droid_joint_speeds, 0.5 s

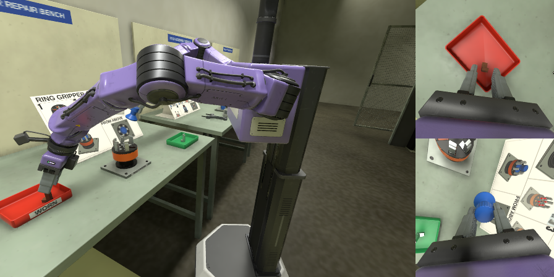R joints 129 40 53 109 77 65 -46, 559 -146 207, 41 9 -91, 91 3 41, 37. L joints 104 26 45 67 81 51 43, 703 246 64, 43 9 -90, 20 -98 0, 32. Torso joints 738. Base. Camera 266 741 432, -5 -93 -38, -100 3 6

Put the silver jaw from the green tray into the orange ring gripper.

[0.00, 0.00, 0.00, 0.00, 0.00, 0.00, 0.00, 0.71, 0.57, 0.24, -0.09, 0.59, -0.03, 0.26, 0.05, 0.66, 0.000, 0.000, 0.000, 0.000]
